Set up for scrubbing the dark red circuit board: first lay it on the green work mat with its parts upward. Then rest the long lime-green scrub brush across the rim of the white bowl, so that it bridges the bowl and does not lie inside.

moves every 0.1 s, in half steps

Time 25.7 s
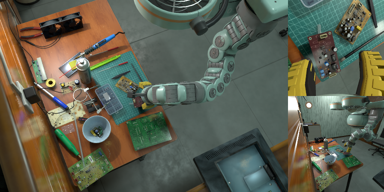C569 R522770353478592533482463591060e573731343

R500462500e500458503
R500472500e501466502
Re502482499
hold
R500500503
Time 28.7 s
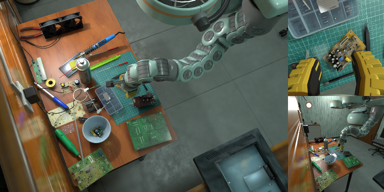C569 R504771363486598516462480590045e552725360

R481516524506488495500e477520516
R480516529506488495500
R475514533506488495500
R478516539506488492500
R477512547505490491500
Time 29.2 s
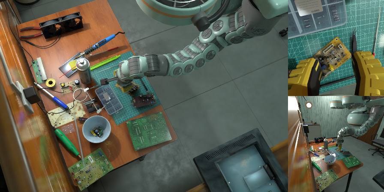C569 R498775372491597521450477584045e544728367

R478508552502492490500
R476502556501494492500
R480502558498494491500e467504542
R480494558495496491500
R480486558494498492500
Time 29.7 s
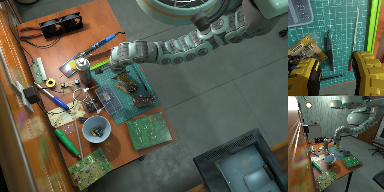C569 R493775386498598519445483582045e536726378

R481484559492502494500e471484550
R486484553491502495500
R485474548489504499500
R485472548487504500500
R491478536487504500500
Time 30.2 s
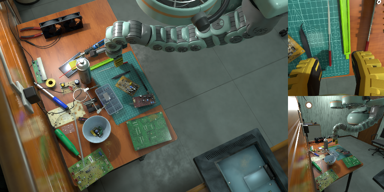C569 R489770399501600510447492584045e530721391

R494478531489504499500
R494478528490504500500e493474526
R495482522490504500500
R497482515491504502500
R496486514494504502500
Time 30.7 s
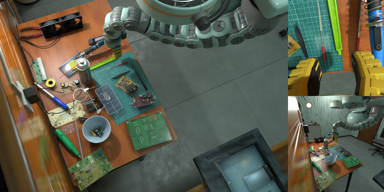C569 R488765404500600501450499586045e529716398

R499496506
R500498503
R500500500500500500500
hold
R500500500
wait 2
R500500503
hold
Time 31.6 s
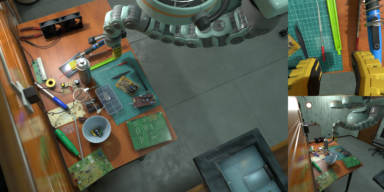C569 R488765405500600500450500587045e528715399

hold
R500498500
hold
hold
R500506500e499504498
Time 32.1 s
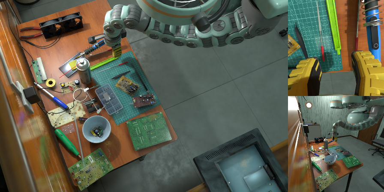C569 R488765405500600500450500587045e528715399

R500520500e499518498
R500536500e500534500
R500548500e502542499
R500550500e502544499
R499542498e500542500
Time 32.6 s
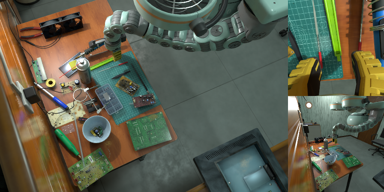C569 R488773405500600500450500587045e528723399

R500526500e500534500
hold
hold
hold
hold
